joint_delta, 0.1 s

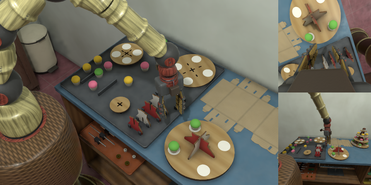R joints 39 16 32 94 -5 34 78, 461 -360 934, 2 -7 -100, -92 38 -4, 58. Torso joints 251. Base. Camera -144 -846 1899, 45 50 -74, 68 -73 -7

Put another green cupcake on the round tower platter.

R440505504494484481486500 B500500500
